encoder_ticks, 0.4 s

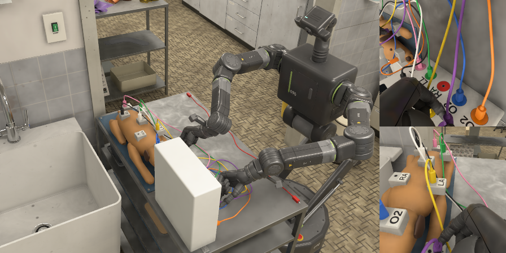R joints 105 -1 -117 55 -103 95 -8, 657 -101 83, 55 -6 -83, -26 -96 -11, 1, tips 14 36 123, 17 58 125, 7 45 63, -10 43 56, -22 41 51. L joints 105 39 -108 69 108 -32 -102, 730 237 120, 86 17 -49, 6 90 42, 1, tips 19 -36 124, 16 -58 125, 7 -45 63, -10 -43 56, -22 -42 51. Torso joints 241. Base. Camera 1389 915 1141, -48 -64 -60, -81 58 4
3243,2037,711,2673,871,3124,1958,1,14,36,123,17,58,125,7,45,63,-10,43,56,-22,41,51,3238,2488,814,2830,3273,1689,892,1,19,-36,124,16,-58,125,7,-45,63,-10,-43,56,-22,-42,51,241,0,0,2048

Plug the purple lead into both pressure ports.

3244,2038,711,2674,871,3124,1956,0,19,67,109,22,26,108,7,45,63,-11,42,56,-21,41,51,3238,2488,812,2830,3271,1690,895,1,19,-66,110,22,-29,109,6,-45,63,-10,-43,56,-21,-41,51,241,0,0,2048
